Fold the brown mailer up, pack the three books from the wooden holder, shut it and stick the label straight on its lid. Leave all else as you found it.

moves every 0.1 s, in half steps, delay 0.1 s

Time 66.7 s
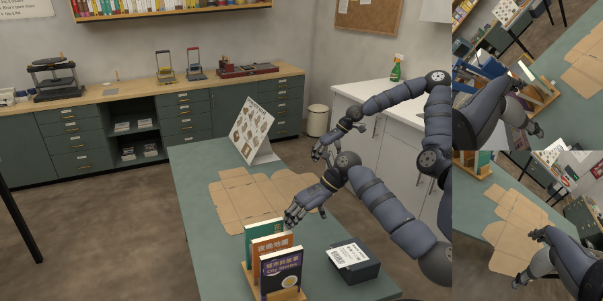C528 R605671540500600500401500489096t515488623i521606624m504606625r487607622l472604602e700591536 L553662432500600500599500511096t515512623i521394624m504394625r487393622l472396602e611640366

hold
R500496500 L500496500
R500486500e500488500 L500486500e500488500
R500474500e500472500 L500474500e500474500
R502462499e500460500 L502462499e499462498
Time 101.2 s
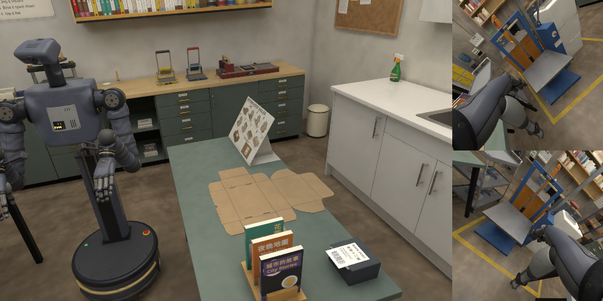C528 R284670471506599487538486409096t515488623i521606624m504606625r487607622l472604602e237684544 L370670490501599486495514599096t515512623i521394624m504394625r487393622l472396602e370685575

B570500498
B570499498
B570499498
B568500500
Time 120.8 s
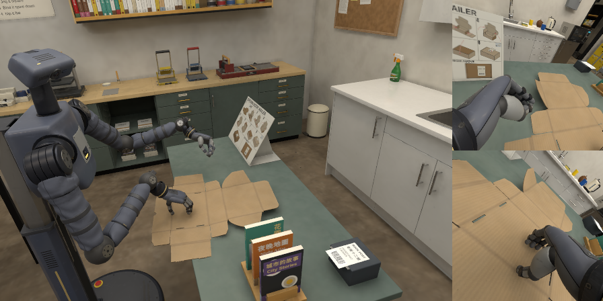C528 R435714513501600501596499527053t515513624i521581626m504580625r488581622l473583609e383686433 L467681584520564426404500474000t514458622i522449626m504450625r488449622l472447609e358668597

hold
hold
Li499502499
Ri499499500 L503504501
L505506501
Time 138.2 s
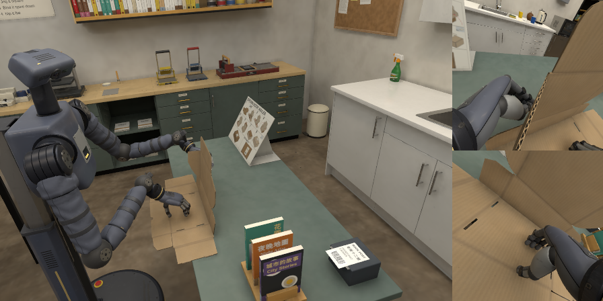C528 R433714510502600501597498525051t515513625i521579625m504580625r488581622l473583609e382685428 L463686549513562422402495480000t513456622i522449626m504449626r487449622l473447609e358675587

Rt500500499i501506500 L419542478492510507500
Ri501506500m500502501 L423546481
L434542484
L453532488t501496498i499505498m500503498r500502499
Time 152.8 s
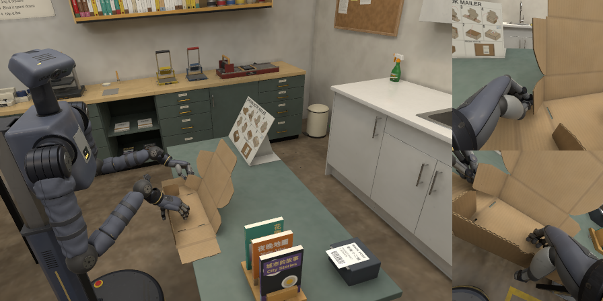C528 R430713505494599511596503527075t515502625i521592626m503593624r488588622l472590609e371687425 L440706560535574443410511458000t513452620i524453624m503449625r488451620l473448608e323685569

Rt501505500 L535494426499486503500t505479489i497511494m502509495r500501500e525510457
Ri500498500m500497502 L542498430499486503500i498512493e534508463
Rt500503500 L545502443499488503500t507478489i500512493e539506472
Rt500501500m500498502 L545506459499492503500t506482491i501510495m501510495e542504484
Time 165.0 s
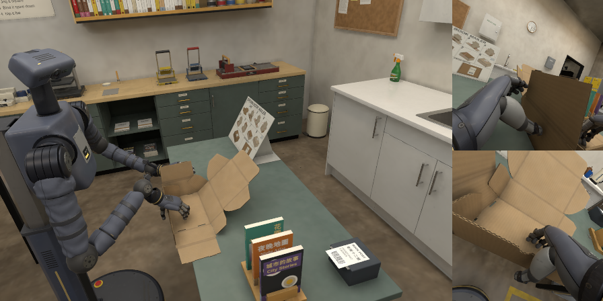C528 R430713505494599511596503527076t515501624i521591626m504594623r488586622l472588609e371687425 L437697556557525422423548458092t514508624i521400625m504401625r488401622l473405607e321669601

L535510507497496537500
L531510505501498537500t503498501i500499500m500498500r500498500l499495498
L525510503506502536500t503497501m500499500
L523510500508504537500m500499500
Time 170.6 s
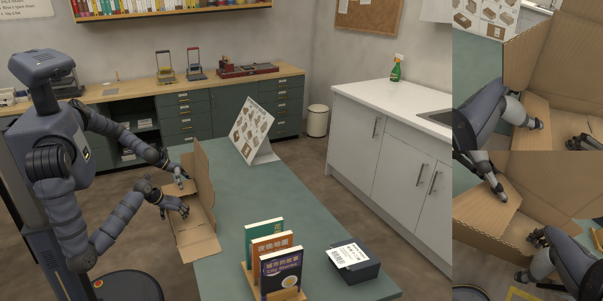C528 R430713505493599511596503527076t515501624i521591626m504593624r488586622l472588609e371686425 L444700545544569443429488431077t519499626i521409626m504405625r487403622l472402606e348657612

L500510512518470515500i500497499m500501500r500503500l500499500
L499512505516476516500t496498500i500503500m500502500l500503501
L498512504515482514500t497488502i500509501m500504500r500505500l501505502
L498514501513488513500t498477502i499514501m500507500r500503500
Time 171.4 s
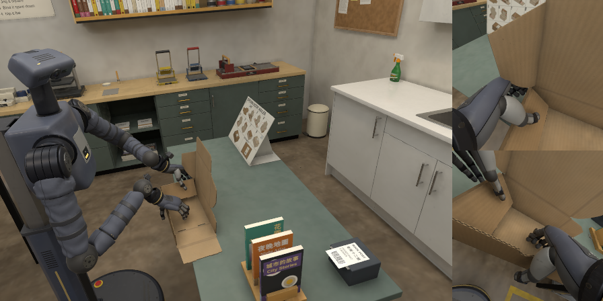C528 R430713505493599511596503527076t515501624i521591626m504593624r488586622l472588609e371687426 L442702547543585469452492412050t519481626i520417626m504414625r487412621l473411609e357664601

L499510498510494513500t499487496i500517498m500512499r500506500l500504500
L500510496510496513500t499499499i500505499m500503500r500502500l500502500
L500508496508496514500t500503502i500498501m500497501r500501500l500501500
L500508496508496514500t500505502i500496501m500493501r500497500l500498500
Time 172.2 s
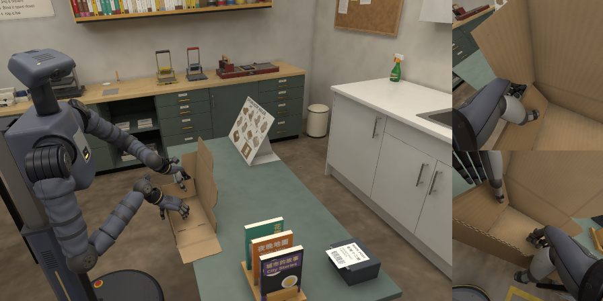C528 R430713505493599511596503527076t515501624i521591626m504593624r488586622l472588609e371687425 L441704546531593482460496408044t521477626i520419626m504417625r487414621l473413609e366666594

L500508500513498511500t494497499i501503500m500502500r500502500l500502500
L503506501512500509500i501501499m500505500r500505500l500508500
L502506503511500510500m500505500r500508500l500511500
L501506502511500510500r500511500l500510500
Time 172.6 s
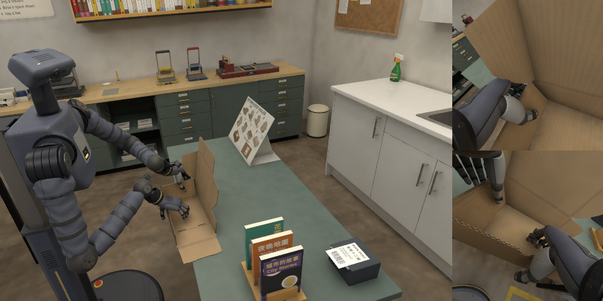C528 R430713505493599511596503527076t515501624i521591626m504593624r488586622l472588609e371687425 L440705546526596490461501408038t518475625i521421626m504422625r487420622l472420610e369666591

L501506502511500510500t497500499m500505500r500506500l500503500
L502506503508500509500m500505500r500505500l500504500
L504504502505500509500m500505500r500505500l500504500
L504502502503500510500t497501500m500505500r500505500l500504500
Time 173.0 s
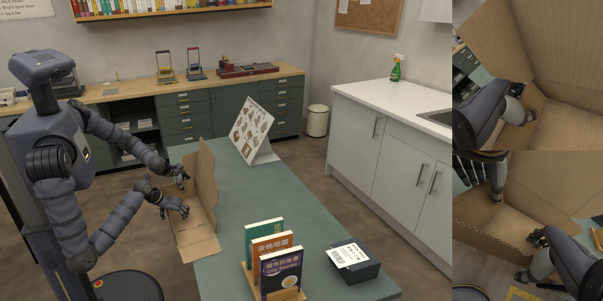C528 R430713505493599511596503527076t515501624i521591626m504593624r488586622l472588609e371687425 L439705547520598496462504408035t518475624i521421625m504429625r487430622l472428610e372666589

L502502503503500510500t497502500m500505500r500505500l500505500
L503502505502500511500t497501500m500505500r500505500l500505500
L503502505502500511500m500505500r500504500l500504500
Lt498494499i500503500m500500499r500497500l500497500
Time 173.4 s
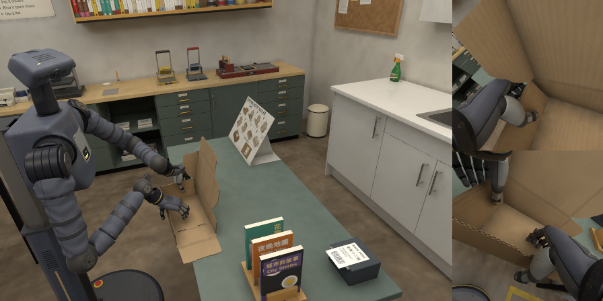C528 R430713505493599511596503527076t515501624i521591626m504593624r488586622l472588609e371687426 L439705547515599498462504408035t517478625i521421625m504435625r487436622l472434610e373666588

Lt499483496i500508499m500502498r500496500
Lt500476493i500512498m500503498
Lt500474492i500511498m500505499
Lt500475490i500510498m500505498
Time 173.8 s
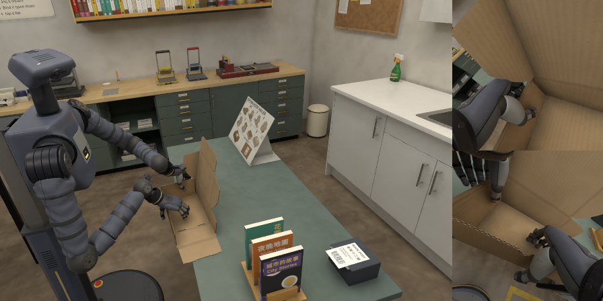C528 R430713505493599511596503527076t515501624i521591626m504593624r488586622l472588609e371687426 L439705547513599498462503408018t518467622i521430624m504438623r487433622l472431610e374666588

Lt499480492m500503499
Lt499479492i499513497m500506499r500504500l500505500
Lr500505500
Lt499479492i500514497m500505500r500505500l500505500
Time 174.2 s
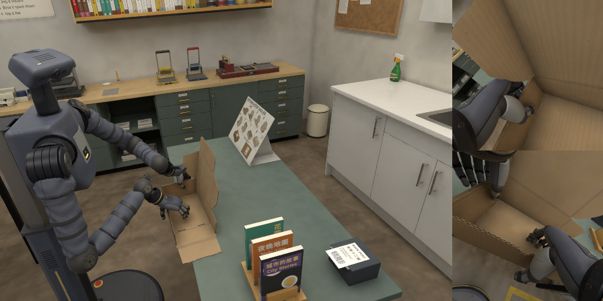C528 R430713505494599511596503527076t515501624i521591626m504593623r488586622l472588609e371687426 L439706547513599498462503408008t519462622i520433624m504444622r487435622l472433610e374666588

Lt499478490i500514496m500504499r500504500l500504500
Li500515496m500505499r500503500l500504500
Lt499477490r500503500
hold
Lt498478490i500513496m500504498r500502500l500502500
L504506502t497483493i501510497m500503499
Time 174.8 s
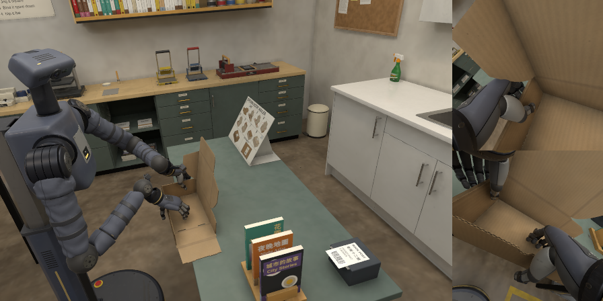C528 R430713505494599511596503527076t515501624i521591626m504593623r488586622l472588609e371687426 L439705547513599498462503408005t519461622i520434624m504447623r487441622l472439610e374666588

L504514502t496487495i501508498m500502499
L504520502t496489497i501507499m501501500r500501500
L504526502t496491497i500506499
L504526502t495492497
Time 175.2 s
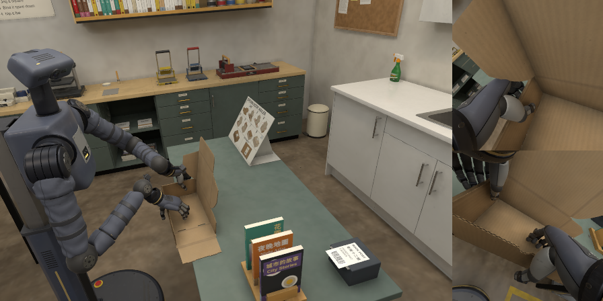C528 R430713505494599511596503527076t515501624i521591626m504594623r488586622l472588609e371687426 L439706547514599498462504407005t519461623i521434625m504447623r487443622l473441610e374666588

Lt494493498m500501500
Lt494494498
Lt494494498
Lt494493497
L501518502t495483493i500511497m500504498
L501526502t496476489i500515495m500506497
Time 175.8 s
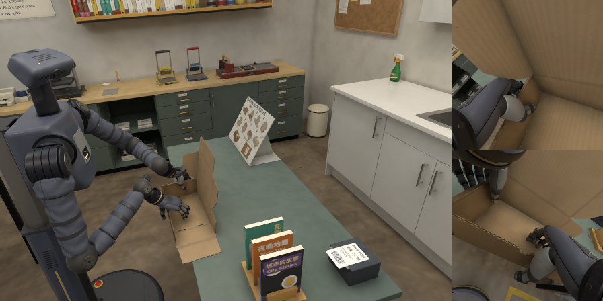C528 R430713505494599511596503527076t515501624i521591626m504594623r488586622l472588609e371687426 L439708547514599498462504407006t520462623i520435625m504447624r487443622l473441610e373667588

L501526502t496476489
Li500515495
Lt499476488i500514496m501505498
hold
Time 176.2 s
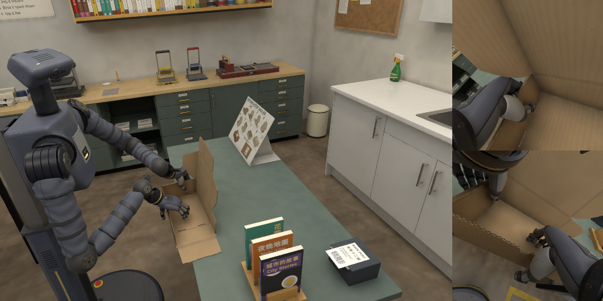C528 R430713505494599511596503527076t515501624i521591626m504594623r488586622l472588609e371687426 L439709547514599498462504407003t520459622i520435624m504448623r487443622l473441610e373667587

hold
hold
hold
L504518502
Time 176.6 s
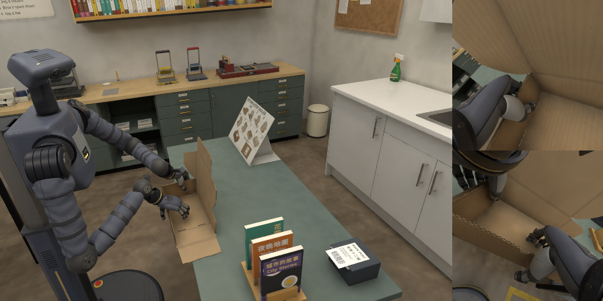C528 R430713505494599511596503527076t515501624i521591626m504594623r488586622l472588609e371687426 L439709547514599499462504408002t522458621i520435624m505447623r487443622l473441610e373667587

L504522502t495483493i501511497m500505498
L504532502t495487495i501508498m500503499e498500501
L504536502t495489496i501507498m500502499
Lt494492497i500506499m500501500
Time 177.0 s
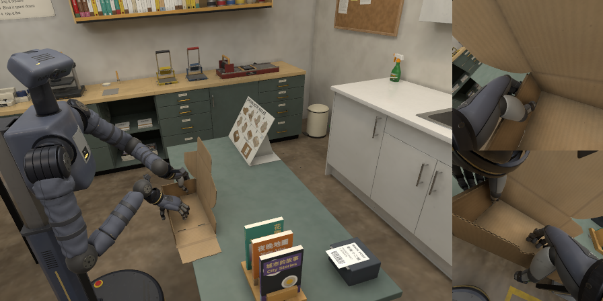C528 R430713505494599511596503527076t515501624i521591626m504594623r488586622l472588609e371687426 L439710547514599499462504408001t523458621i520435624m505448623r487443622l473441610e373667587

Lt493493498i500505499
Lt493494498i500504499
Lt493495498
Lt494488495i501508498m500502499
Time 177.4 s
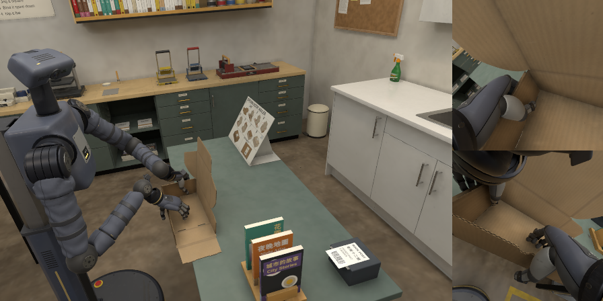C528 R430713505494599511596503527076t515501624i521591626m504594623r488586622l472588609e371687425 L439712547514599499462504408002t523458622i520435624m505447624r487443622l473441610e373667587

Lt496478490i500513496m500505498
Lt496478489i500514496
Lt496478489m500506498
Lm500506497
Li501515496
hold
Lt494484493i501511497m501504498
Lt493488495i500509498m501503499
Lt493491496i500508498m500502499
Lt493493497i500506498m500502499
Lt492494498i501506499
Lt492495498i501505499m500501500
hold
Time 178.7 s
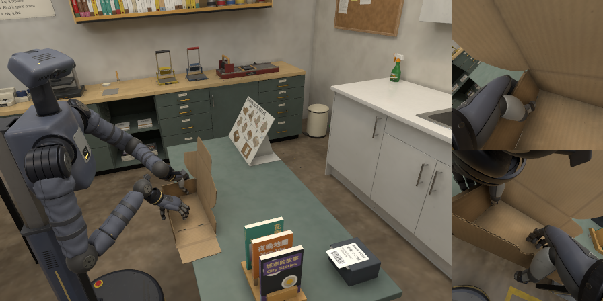C528 R430713505494599511596503527076t515501624i521591626m504594623r488586622l472588609e371686425 L439712547514599499462504408001t523457622i520435624m504448624r487443622l473441610e373667587

Lt493488495i500508498m500502499
Lt495478490i500514496m501505498
Lt495477489m501505497
Li500515495m501506497r500501500l500501500
L501512502
Lm500507497
hold
Lt493484492i501511497m500505497
Lt493488495i501509498m500504498
Lt492490496i501508498m500503498
Lt492492497i501507499m500502499
Lt491493498i501506499
Lt491494498i501505499
Lt491494498m501501500
L501508502t495497499i500503500m500501500
L501500502t500499500i500501500m500501500
L501490502t500501500i500499500m500499500r500498500l500498500
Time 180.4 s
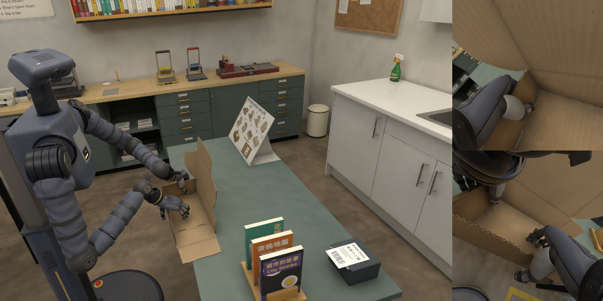C528 R430713505494599511596503527076t515501624i521591626m504594623r488586622l472588609e371686425 L439712547514599499462504408003t522459623i520434625m504447624r487444622l473442610e373667587

L501482502t499502500i500497500m500497500r500497500l500497500
L503478501t499503500i500496500m500496500r500495500l500495500
L503478501t497506500i500495500m500492500r500492500l500493500
L503482501t494508500i500497500m500491501r500493500l500493500
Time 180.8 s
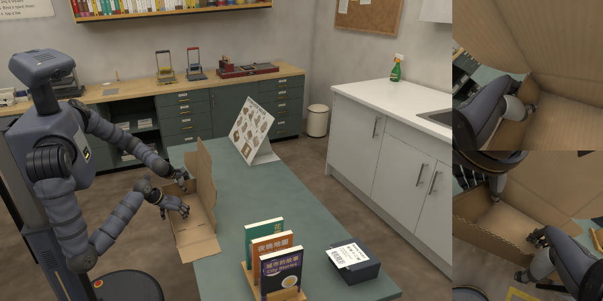C528 R430713505494599511596503527076t515501624i521591626m504593623r488586622l472588609e371687425 L439709547513599498462503408010t523463623i520431625m504445624r487441622l473439610e373666588

Lt491508500i501501500m500492501r500495500
Lt491506500i501504500
Lt493503500i501503500m500503500r500504500l500505500
Lt497501500i500505500r500505500
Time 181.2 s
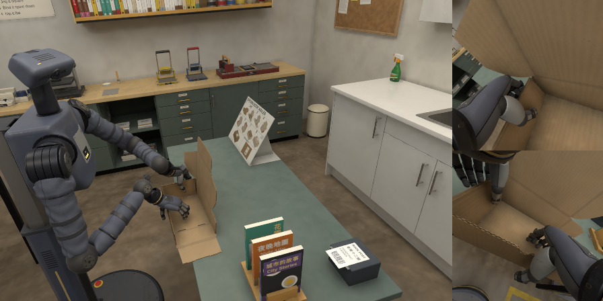C528 R430713505494599511596503527076t515501624i521591626m504593623r488586622l472588609e371686425 L439706547513599498462504408025t517473624i521430625m504435625r487434622l473432610e374666588

Lt499500500i500499500m500505500r500505500l500506500
Li500499500m500504500r500505500l500506500
Lm500504500r500505500l500506500
Lm500505500r500505500l500506499
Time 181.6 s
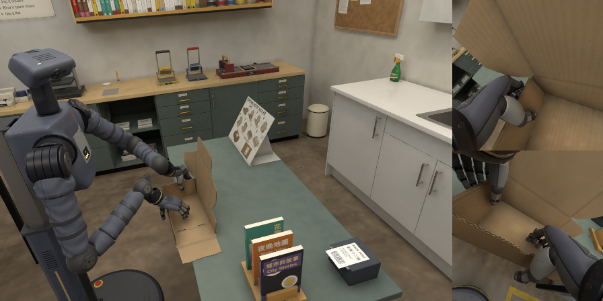C528 R430713505494599511596503527076t515501624i521591626m504593623r488586622l472588609e371686425 L439706547513599498462503408024t516475624i521431625m504440625r487440622l473439610e374666588

Lm500505500r500505500l500506499
Lm500505500r500505500
Lm500505500r500504500l500502500
Lt500491498i500505499m500501499r500497500l500495500
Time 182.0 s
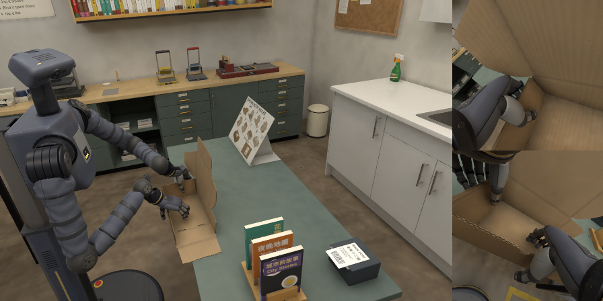C528 R430713505494599511596503527076t515501624i521591626m504593623r488586622l472588609e371686425 L439707547513599498462503408022t516475624i521431625m504446625r487446622l473447609e374666588

Lt501484496i500508498m500502498
hold
Lt500486496i499508498m501504498
Lt499489496i499510497m501505497
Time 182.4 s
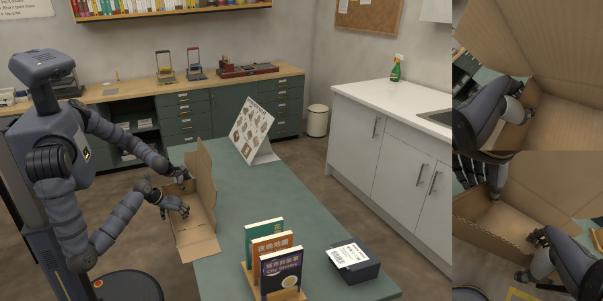C528 R430713505494599511596503527076t515501624i521591626m504593623r488586622l472588609e371686425 L439707547513599498462503408010t517466622i521434625m504448624r487444622l473442609e374666588

Lt499487496i499511497m500505497
Lt499484494i500512496m500506496
Lt500481493i500513496
Lt500480492m501506497
Lt500478491i500516495m501509497r500502500l500501500
Lt499480492i500515496r500503500l500503500
L503506501t498486495i500511497m500507497r500503500
L504514500t497489496i500509497m500505498
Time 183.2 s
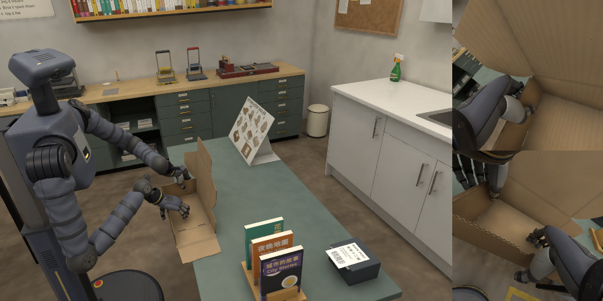C528 R430713505494599511596503527076t515501624i521591626m504593623r488586622l472588609e371686425 L439707548513599499462504408006t518464622i520436625m505449624r487445622l473443609e374666588

L502522499t496491497i500508498m500506498
L502526499t496492497i500507498m500505498
L502526499t495494498i501506499m500504498
Lt494495499
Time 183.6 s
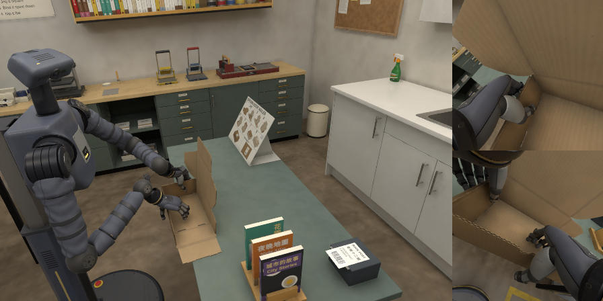C528 R430713505494599511596503527076t515501624i521591626m504594623r488586622l472588609e371686425 L439708548514599499462504407005t518464622i520437625m504450624r487447622l473445609e373666588

Li501505499
Lt493495499m500502499
Lt494493497i500506498m500503499
L501522497t495483493i500511496m501505498
L501528497t496476490i500515495m501507497
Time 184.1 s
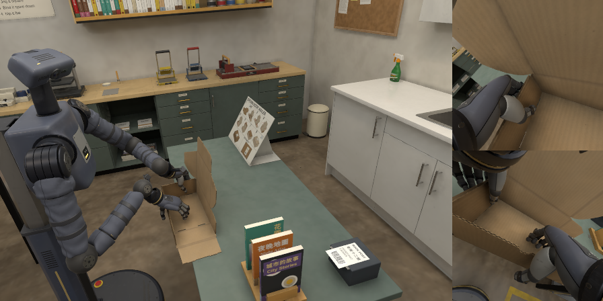C528 R430713505494599511596503527076t515501624i521591626m504594623r488586622l472588609e371686425 L439709548514599499462504407006t518465623i521437625m504451624r487447622l473445609e373667588

L502526499t496477490
Lt500476489m501506497
L502524499t500476489i499515495
hold
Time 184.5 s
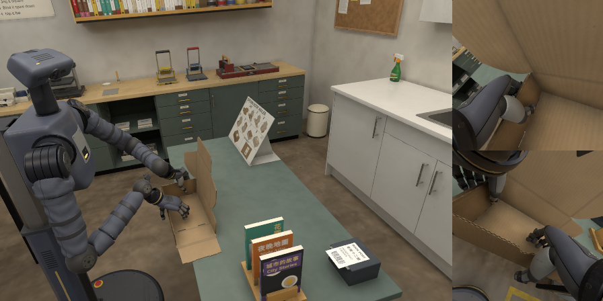C528 R430713505494599511596503527076t515501624i521591626m504594623r488586622l472588609e371686425 L439710548514599499463504407004t519463622i521437624m504450624r487447622l473445609e373667587

Lt498480491i499513496
L504524500t497485494i500510497m499505497
L504528500t496489496i500508498m499504498
L503526498t495492498i500507499m500503499
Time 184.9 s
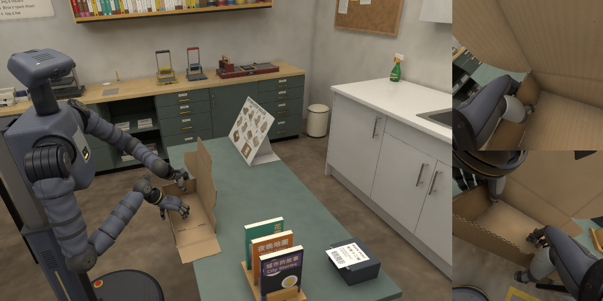C528 R430713505494599511596503527076t515501624i521591626m504594623r488586622l472588609e371686425 L439711548514599499462504408002t522461621i520438624m505450624r487447622l473445609e372667587

Lt494494498i501506499
Lt494495499i501506499m501502500
Lt494496499i501505499
Lt494494498i500507498
Lt496484493i500512496m500505497
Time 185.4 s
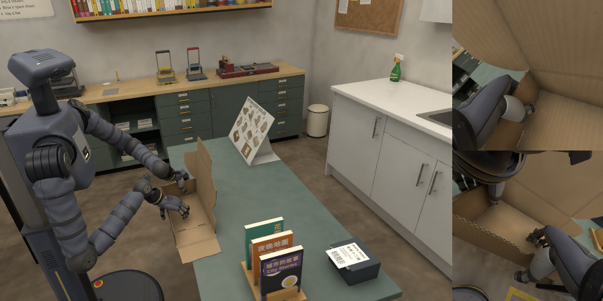C528 R430713505494599511596503527076t515501624i521591626m504594623r488586622l472588609e371686425 L439712548514599499462504407003t522461622i520437625m505450624r487447622l473445609e372668587

Lt497478490i500515495m500507497
hold
Lt496478490i500516495m501508497r500502500l500502500
Li500516494
hold
Lt495480491i500514495
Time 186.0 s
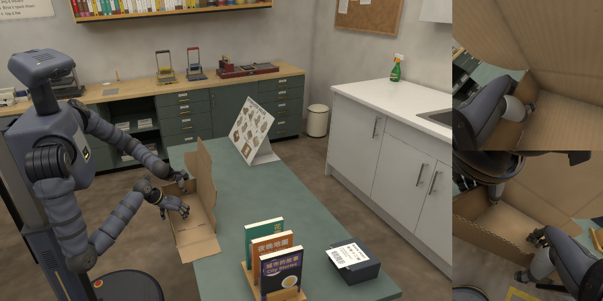C528 R430713505494599511596503527076t515501624i521591626m504594623r488586622l472588609e371686425 L439712548513599499462504407001t523460622i520438625m505450625r487448622l473446609e372668587

Lt494485494i500511497m499506497
Lt493489495i500509497
Lt493491497i500508498m499505498
Lt493493497i500508498m500504498
Lt493494498i500507498
Lt493494498
Lt493492498i501508498
Lt495483493i500513496m501506497
Lt496477489i500516494m501508496
Lt496477489
hold
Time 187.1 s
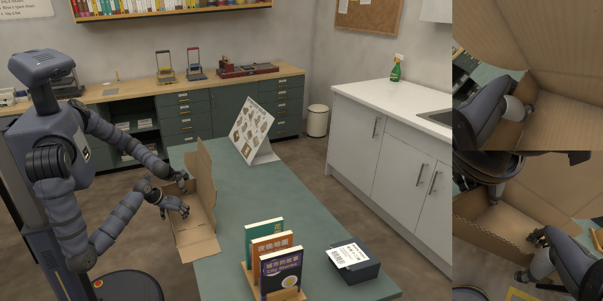C528 R430713505494599511596503527076t515501624i521591626m504594623r488586622l472588609e371686425 L439712548514599499462504407001t522460622i520438624m503451624r487449622l473446609e372668587

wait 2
Lt494481491i501514495
Lt493486494i501512497m502506497
Lt493489496i501510498m502505498
Lt492491497i500509498m501504498
Lt492493497i500508498m500504498
Li500507498
L502512499t494495499i501505499m500503499
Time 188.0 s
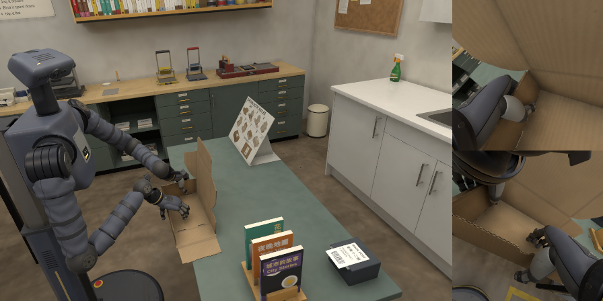C528 R430713505494599511596503527076t515501624i521591626m504594623r488586622l472588609e371686425 L439712548514599499462504407002t521461622i520437625m504450625r487449622l473446609e372668587

L502504499t498498500i500502500m500501500e505496504
L502494499t500501500i500499500m500499500r500499500l500499500
L503486498t500502500i500498500m500498500r500497500l500497500
L503480498t499503500i500497500m500497500r500496500l500496500
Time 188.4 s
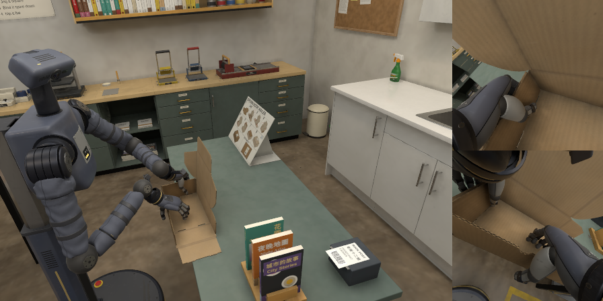C528 R430713505494599511596503527076t515501624i521591626m504593623r488586622l472588609e371687425 L439711548513599498462503408006t522463623i520435626m504449625r487448622l473446609e373667588

L502478499t500503500i500497500m500496500r500495500l500495500
L503480501t496507501i500495500m500489500r500490500l498489500
L503488501t493508501i501496499m501486499r500489500l499490500
L501496502t492507501m500490500
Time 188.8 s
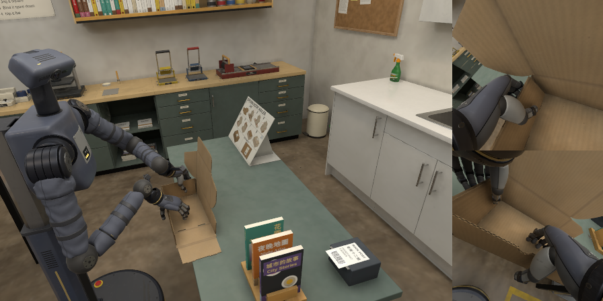C528 R430713505494599511596503527076t515501624i521591626m504593623r488586622l472588609e371687425 L439707547513599498462503408020t521470624i520430626m504440625r487439622l472437609e374666588

Lt492505500i501502500m500497500l501497500
Lt495499500i500503500m500504500r500505500l501505500
Lt498497500i500504500m500505500l500505500
Lt500497500i500505500m500505500r500506500l500505500
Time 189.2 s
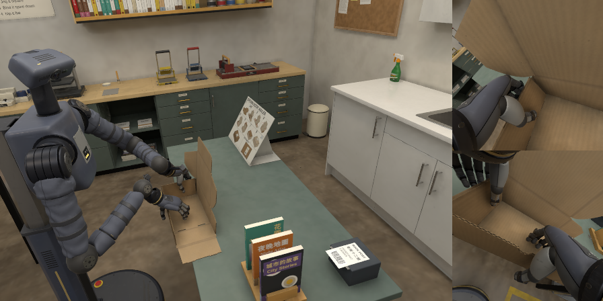C528 R430713505494599511596503527076t515501624i521591626m504593623r488586622l472588609e371687425 L439706547513599498462503408028t515476625i521431625m504436625r487437622l473435609e374666588

Li500499500m500505500r500506500l500504500
Lm500505500r500506500l500504500
Lm500505500r500506500l500504500
Lm500505500r500506500l500504500
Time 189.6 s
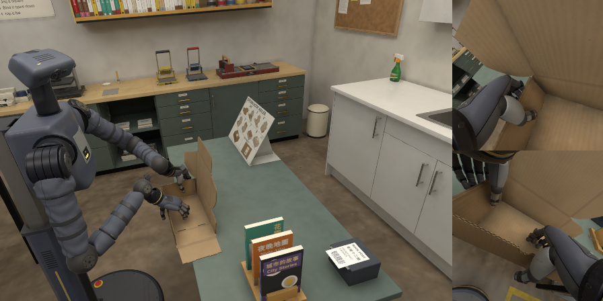C528 R430713505494599511596503527076t515501624i521591626m504593623r488586622l472588609e371687425 L439706547513599498462503408024t515475625i521430625m504442625r487444622l472441609e374666588

Lm500505500l500504500
Lm500505500l500504500
Lt500486497i500505499m500502499r500494500l500497500
Lt501477494i500509498m500503497
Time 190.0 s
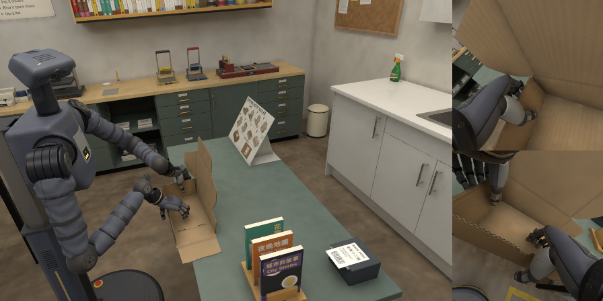C528 R430713505494599511596503527076t515501624i521591626m504593623r488586622l472588609e371687425 L439706547513599498462503408021t516475625i521430625m504447626r487449622l472445609e374666588

Lt501482495i500506498m500502497
Lt500488496i500507498m500504497
Lt500488496i500509498m500505498
Lt500485494i500511497m501506497
Lt500482493i500512497
Lt500479491i499513496m501506497
Lt500478491i499513496
